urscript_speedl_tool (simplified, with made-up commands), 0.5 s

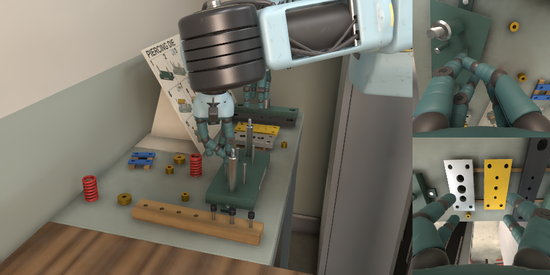R 136 338 1029, 0 100 0, 29 0 96, 69, tips 19 -43 131, 19 43 131, -19 43 131, -19 -43 131. L 15 366 763, 1 100 -1, -100 1 3, 0, tips 19 -19 124, 19 -27 140, -19 -10 139, -19 10 140. Base. Camera 1273, 0 40 92, 100 1 0

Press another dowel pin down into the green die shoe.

right: speedl(in_tool([0.000, 0.000, 0.000, 0.00, 0.00, 0.00]), a=5)
right: rq_move(96)
right: set_thumb([0.000, 0.000, 0.000])
right: set_index([0.000, 0.000, 0.000])
right: set_middle([0.000, 0.000, 0.000])
right: set_ring([0.000, 0.000, 0.000])
left: speedl(in_tool([-0.001, -0.003, 0.015, 0.00, 0.00, 0.00]), a=5)
left: rq_move(255)
left: set_thumb([0.000, 0.001, 0.000])
left: set_index([0.000, -0.002, -0.001])
left: set_middle([0.000, 0.000, 0.000])
left: set_ring([0.000, 0.000, 0.000])
set_base([0.000, 0.000, 0.000])
